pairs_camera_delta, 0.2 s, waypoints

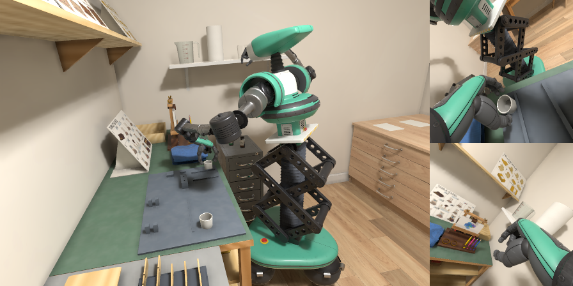R 188 -501 1543, -43 82 38, -89 -46 -1, 9, tips 15 29 125, 15 64 126, 7 43 74, -10 40 66, -22 39 60. L -35 89 1239, 7 94 34, -91 20 -35, 55, tips 15 -12 124, 24 -82 125, 6 -82 125, -10 -40 66, -22 -39 60. Base. Camera 1315, -8 -94 -34

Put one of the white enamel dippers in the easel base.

R: position x=+0 y=+0 z=+0 thumb thumb_x=+0 thumb_y=+0 thumb_z=+0 index index_x=+0 index_y=+0 index_z=+0 middle middle_x=+0 middle_y=+0 middle_z=+0 ring ring_x=-1 ring_y=+0 ring_z=+0 little little_x=+0 little_y=-1 little_z=+0 | L: position x=+1 y=+10 z=+4 rotation rx=+0.1 ry=+0.0 rz=+0.1 grip=+1 thumb thumb_x=+0 thumb_y=+0 thumb_z=+0 middle middle_x=+0 middle_y=+1 middle_z=+0 ring ring_x=-1 ring_y=+0 ring_z=+0 little little_x=+1 little_y=+0 little_z=-1
